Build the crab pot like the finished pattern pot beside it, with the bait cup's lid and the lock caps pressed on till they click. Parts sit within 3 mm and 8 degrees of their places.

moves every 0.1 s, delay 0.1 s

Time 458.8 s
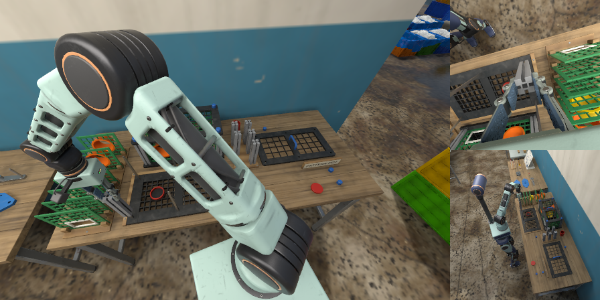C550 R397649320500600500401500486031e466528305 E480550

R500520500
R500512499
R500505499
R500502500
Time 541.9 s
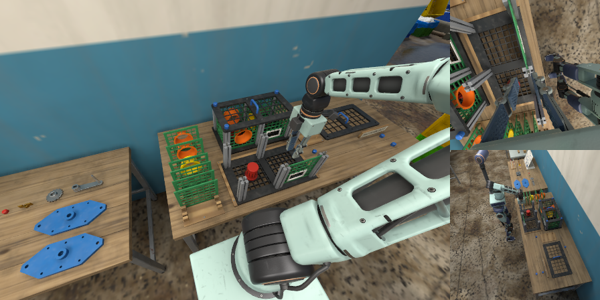C550 R565632359501600501531500405030e583524282 E480550

R442511486
R442511486
R441511485
R442511485
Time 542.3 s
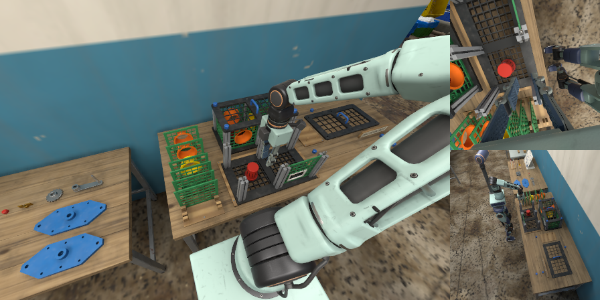C550 R539637353501600500531500405030e574518289 E480550

R443511486e478496527
R443512486
R442512486
R441511486
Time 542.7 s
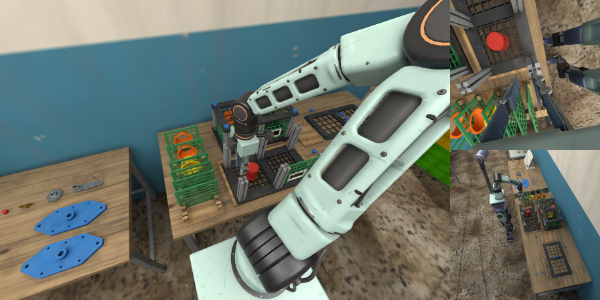C550 R513642347501600500531500405030e562516302 E480550

R442511485
R444511486e465507531
R444510486e465510530
R452509488e467509524
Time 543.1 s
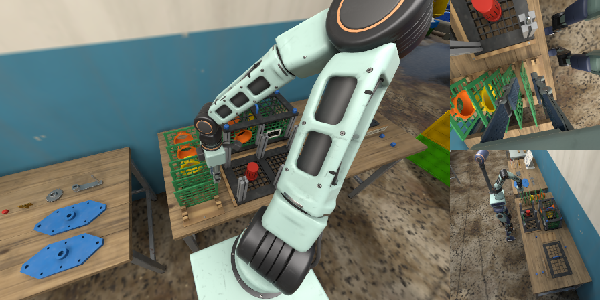C550 R488647341501600500531500405030e545516316 E480550

R465507491e475506516
R479504495
R491501498
hold
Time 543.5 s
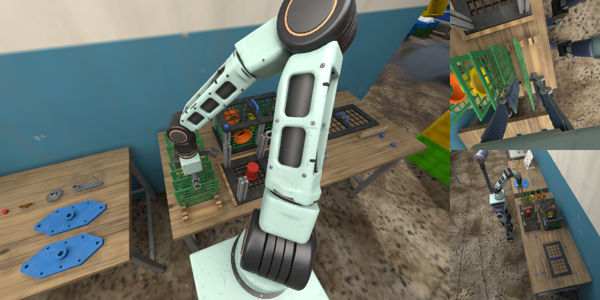C550 R471650337501600500531500405030e533520324 E480550

R501500500500500501500
R501500500
hold
R500504500500500500490
